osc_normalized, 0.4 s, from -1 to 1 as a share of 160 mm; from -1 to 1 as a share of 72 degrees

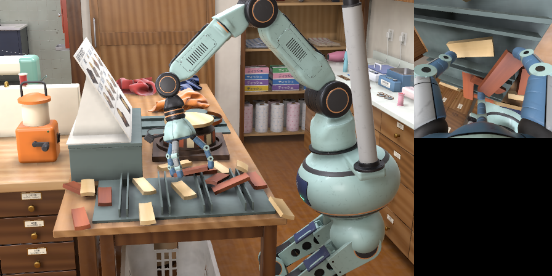R 417 212 60, -22 28 -93, -36 -91 -19, 115, tips 0 -61 148, 61 30 147, -61 30 148. Base. Camera 413 1728 633, -3 -95 -30, -100 3 0

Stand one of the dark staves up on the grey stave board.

[0.013, -0.014, -0.030, 0.000, 0.000, 0.000, -0.41, 0.000, 0.000, 0.000, 0.000, 0.000, 0.000, 0.000, 0.000, 0.000, 0.000, 0.000, 0.000]
